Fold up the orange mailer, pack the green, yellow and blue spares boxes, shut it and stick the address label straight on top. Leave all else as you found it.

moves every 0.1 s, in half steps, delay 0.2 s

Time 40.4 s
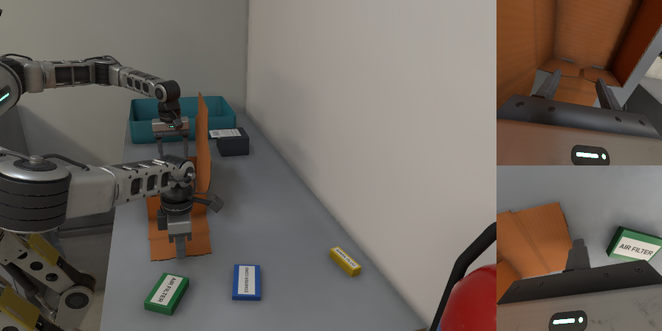C526 R462640409500600501523501403000e428564349 L439624511503600501403503476065e377564550

hold
hold
R503504503
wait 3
R503510503
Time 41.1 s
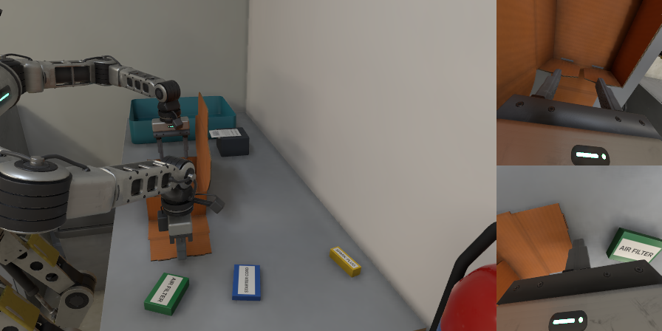C526 R462640410500600501523501403000e428564350 L439624511503600500403503476065e377564550

R503518503e504498507
R502520500e502500507 Le502510499
R501516502
R499510512
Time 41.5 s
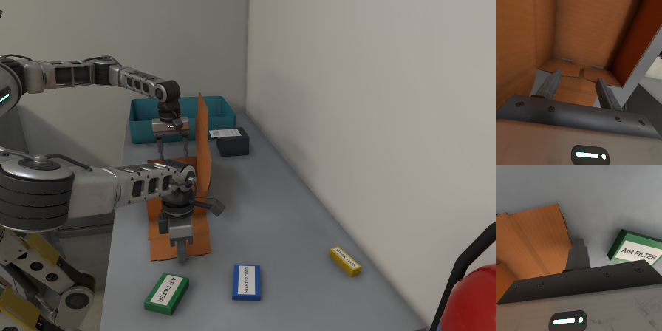C526 R462642410500600500523500403000e428564350 L439624511503600500403503476065e377564550

R497506522
R496506524
R497506520
R498502518
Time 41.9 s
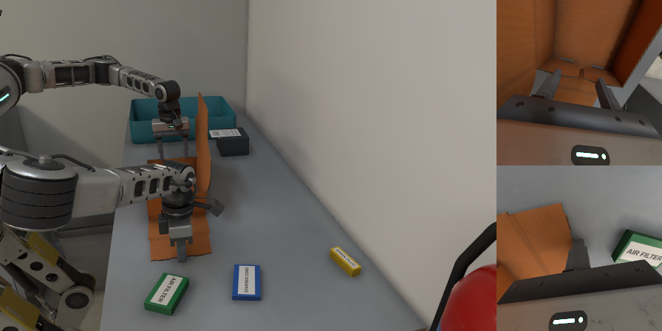C526 R461643411500600500523499403000e429565352 L439624511503600501403503476065e377564550

R498496518
R498488518
R498478518
R496466524516500504500
